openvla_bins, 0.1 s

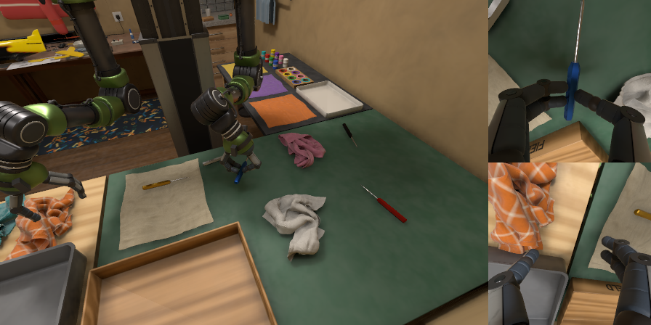R -493 110 585, 10 67 73, 77 -52 37, 95, tips 0 -56 146, 12 55 147, -12 55 146. L -11 28 710, 5 72 70, 95 19 -26, 8, tips 0 15 130, 12 -11 130, -12 -11 130. Base. Camera 600, -4 -71 -70

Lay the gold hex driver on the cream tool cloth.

128 128 128 128 128 128 192 128 128 128 128 128 128 128 128 128 113 128 129 128 138 137 0 128 128 128 128 128 128 128 128 128 128 128 128
